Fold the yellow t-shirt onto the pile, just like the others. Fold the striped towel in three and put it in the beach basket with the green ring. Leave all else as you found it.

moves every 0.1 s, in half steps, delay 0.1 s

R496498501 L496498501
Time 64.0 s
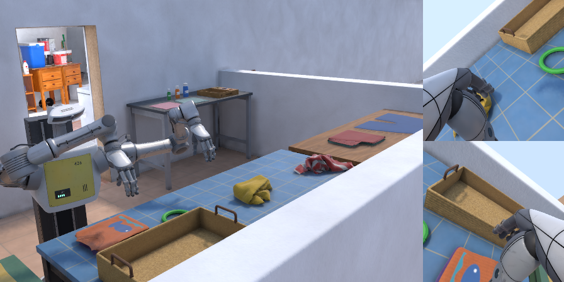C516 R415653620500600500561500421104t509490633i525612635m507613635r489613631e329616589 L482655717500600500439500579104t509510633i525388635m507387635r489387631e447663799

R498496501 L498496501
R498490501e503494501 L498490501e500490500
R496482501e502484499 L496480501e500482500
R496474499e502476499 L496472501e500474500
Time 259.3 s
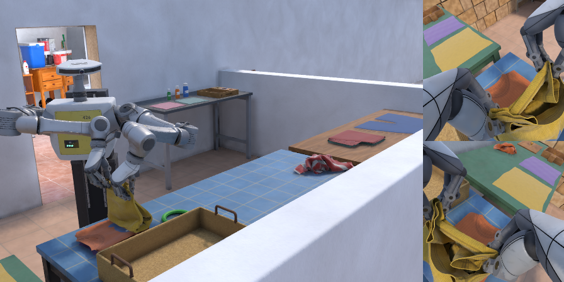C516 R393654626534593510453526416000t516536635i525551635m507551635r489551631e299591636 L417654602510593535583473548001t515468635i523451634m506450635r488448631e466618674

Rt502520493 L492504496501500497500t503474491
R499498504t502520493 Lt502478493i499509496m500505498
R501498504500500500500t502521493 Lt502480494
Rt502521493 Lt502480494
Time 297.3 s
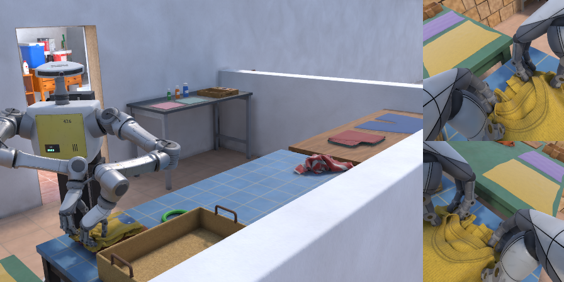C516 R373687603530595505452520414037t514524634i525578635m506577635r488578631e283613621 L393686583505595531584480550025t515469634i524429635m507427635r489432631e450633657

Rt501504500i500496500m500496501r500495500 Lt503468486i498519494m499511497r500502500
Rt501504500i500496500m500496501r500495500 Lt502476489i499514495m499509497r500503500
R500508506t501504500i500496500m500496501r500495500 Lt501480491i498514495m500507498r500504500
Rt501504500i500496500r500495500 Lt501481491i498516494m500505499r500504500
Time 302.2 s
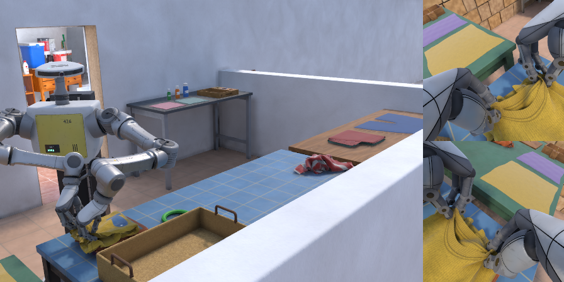C516 R371682601531595506452521415003t517542634i525558637m507563634r488555631e280610620 L391680580505595531584480550000t519448630i523436636m506441635r489446632e448630654

Rt505538480 Lt502475486
Rt505538480 Lt502475486
Rt505538480 Lt502475486
Rt505538480 Lt502475486
Rt505538480 Lt502475486
Rt505538480 Lt502475486
Rt505538480 Lt502475486
Rt505538480 Lt502475486
Rt505538480 Lt502475486
Rt505538480 Lt502475486
Rt505538480 Lt502475486
Rt505538480 Lt502475486
Rt505538480 Lt502475486
Rt505538480 Lt502475486
Rt505538480 Lt502475486
Rt505538480 Lt502475486
Rt505538480 Lt502475486
Rt505538480 Lt502475486
Rt505538480 Lt502475486
Rt505538480 Lt502475486
Rt505538480 Lt502475486
Rt505538480 Lt502475486
Rt505538480 Lt502475486
Rt505538480 Lt502475486
Rt505538480 Lt502475486
Rt505538480 Lt502475486
Rt505538480 Lt502475486
Rt505538480 Lt502475486
Rt505538480 Lt502475486
Rt505538480 Lt502475486
Rt505538480 Lt502475486
Rt505538480 Lt502475486
Rt505538480 Lt502475486
Rt505538480 Lt502475486
Rt505538480 Lt502475486
Rt505538480 Lt502475486
Rt505538480 Lt502475486
Rt505538480 Lt502475486
Rt505538480 Lt502475486
Rt505538480 Lt502475486
Rt505538480 Lt502475486
Rt505538480 Lt502475486
Rt505538480 Lt502475486
Rt505538480 Lt502475486
Rt505538480 Lt502475486
Rt505538480 Lt502475486
Rt505538480 Lt502475486
Rt505538480 Lt502475486
Rt505538480 Lt502475486
Rt505538480 Lt502475486
Rt505538480 Lt502475486
Rt505538480 Lt502475486
Rt505538480 Lt502475486
Rt505538480 Lt502475486
Rt505538480 Lt502475486
Rt505538480 Lt502475486
Rt505538480 Lt502475486
Rt505538480 Lt502475486
Rt505538480 Lt502475486
Rt505538480 Lt502475486
Rt505538480 Lt502475486
Rt505538480 Lt502475486
Rt505538480 Lt502475486
Rt505538480 Lt502475486
Rt505538480 Lt502475486
Rt505538480 Lt502475486
Rt505538480 Lt502475486
Rt505538480 Lt502475486
Rt505538480 Lt502475486
Rt505538480 Lt502475486
Rt505538480 Lt502475486
Rt505538480 Lt502475486
Rt505538480 Lt502475486
Rt505538480 Lt502475486
Rt505538480 Lt502475486
Rt505538480 Lt502475486
Rt505538480 Lt502475486
Rt505538480 Lt502475486
Rt505538480 Lt502475486
Rt505538480 Lt502475486
Rt505538480 Lt502475486
Rt505538480 Lt502475486
Rt505538480 Lt502475486
Rt505538480 Lt502475486
Rt505538480 Lt502475486
Rt505538480 Lt502475486
Rt505538480 Lt502475486
Rt505538480 Lt502475486
Rt505538480 Lt502475486
Rt505538480 Lt502475486
Rt505538480 Lt502475486
Rt505538480 Lt502475486
Rt505538480 Lt502475486
Rt505538480 Lt502475486
Rt505538480 Lt502475486
Rt505538480 Lt502475486
Rt505538480 Lt502475486
Rt505538480 Lt502475486
Rt505538480 Lt502475486
Rt505538480 Lt502475486
Rt505538480 Lt502475486
Rt505538480 Lt502475486
Rt505538480 Lt502475486
Rt505538480 Lt502475486
Rt505538480 Lt502475486
Rt505538480 Lt502475486
Rt505538480 Lt502475486
Rt505538480 Lt502475486
Rt505538480 Lt502475486
R499492504t505538480 L499492504t502475486
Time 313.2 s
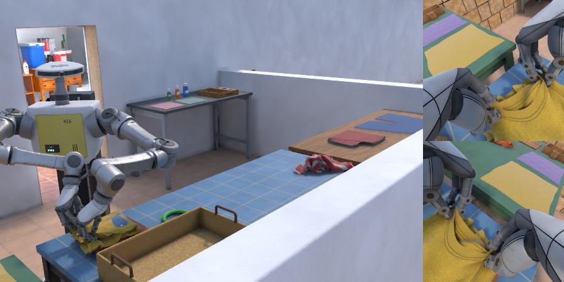C516 R371681601531595506452521415003t517542634i525558637m507563634r488555631e280610620 L391680580505595531584480550000t519448630i523436636m506441635r489446632e448630654

R506470511501500497500t505538480 L508470512503500497500t502475486
R514446518505500496500t505538480 L517448520504500494500t502475486
R518436522507500496500t505538480 L522438522504500494500t502475486
R519436521506500494500t505538480e507466502 L522440522506500494500t502475486
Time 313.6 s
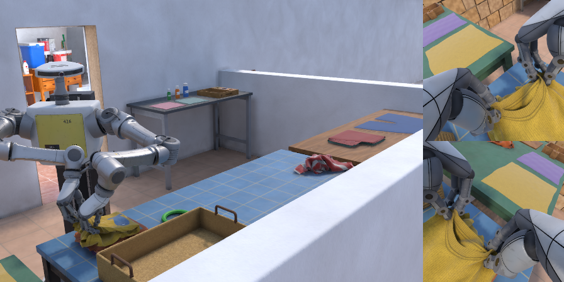C516 R373674603532594508453524415003t517542634i525558637m507563634r488555631e280607620 L393673582507594532584477550000t519448630i523436636m506441635r489446632e450627655

R519436519504500494500t505538480 L522440522506500494500t502475486
R517438520505500496500t505538480 L522442522506500494500t502475486
R518444524505498496500t505538480 L521448525504500494500t502475486
R521452527505498496500t505538480 L521452525504500494500t502475486
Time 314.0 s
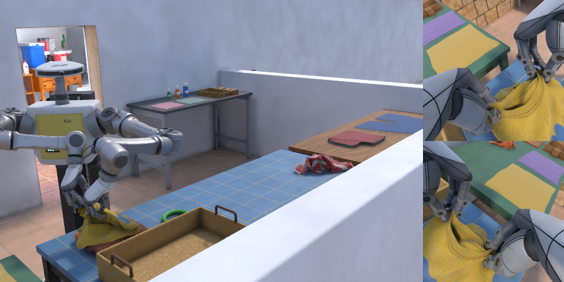C516 R377663607535593511453528416003t517542634i525558637m507563634r488555631e282600621 L398662587511593536583472549000t519448630i523436636m506441635r489446632e453619657

R521456527503500497500t505538480 L521456527t502475486
R521456525503500497500t505538480 L523456526503500497500t502475486
R523454526503500495500t505538480 L521454527505500496500t502475486
R521456527503500495500t505538480 L521454527505500496500t502475486
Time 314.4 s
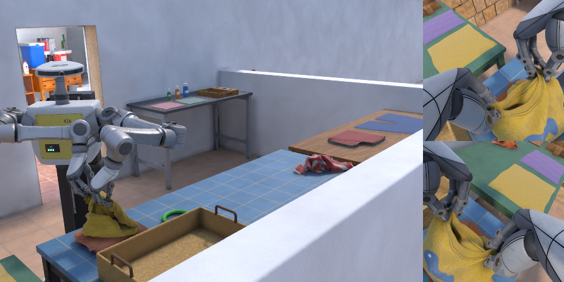C516 R382653612537592514455531417003t517542634i525558637m507563634r488555631e286596622 L404653592513592538582468548000t519448630i523436636m506441635r489446632e456614660

R522460529503500497500t505538480 L522460529t502475486
R524462530505500496500t505538480e529478512 L524464530503500497500t502475486
R527464531t505538480e513486508 L524464530505500496500t502475486e509474516
R524466528503500497500t505538480e525484511 L523466526505500496500t502475486
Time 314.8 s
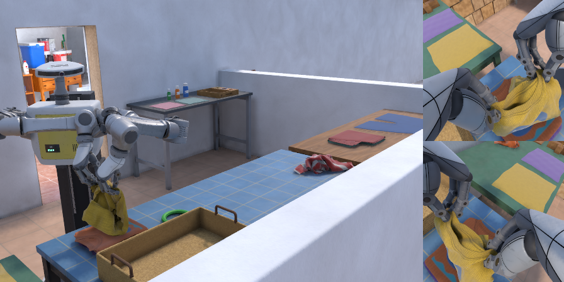C516 R388644618540590516455535418003t517542634i525558637m507563634r488555631e290591624 L409644598515590540581465547000t519448630i523436636m506441635r489446632e459609664

R512478517t505538480 L512476517t502475486
Rt505538480 Lt502475486
Rt505538480 Lt502475486
Rt505538480 Lt502475486
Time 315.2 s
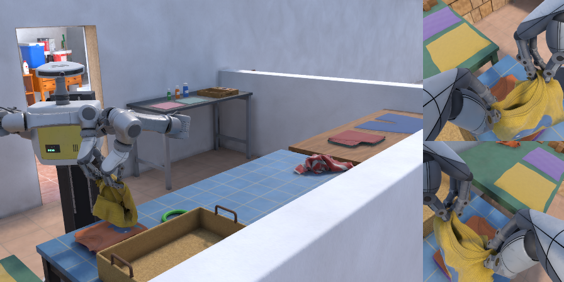C516 R391640622541590518456536418003t517542634i525558637m507563634r488555631e293588626 L412640601517589542580463546000t519448630i523436636m506441635r489446632e461605667

Rt505538480 L499498503t502475486
Rt505538480 Lt502475486
Rt505538480 Lt502475486 B498502500
Rt505538480 Lt502475486 B490510500
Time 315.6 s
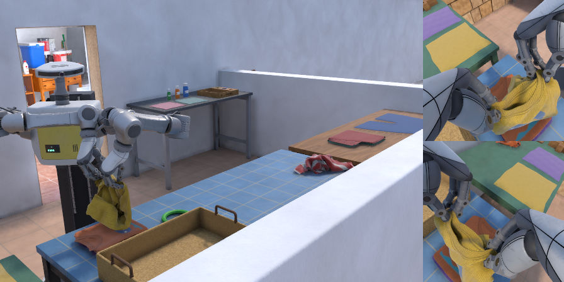C516 R391640622541589518456537418003t517542634i525558637m507563634r488555631e293588626 L413640601517589542580463546000t519448630i523436636m506441635r489446632e461605667

Rt505538480 Lt502475486 B479522500
Rt505538480 Lt502475486 B469532500
Rt505538480 Lt502475486 B465536500
Rt505538480 Lt502475486 B467534500
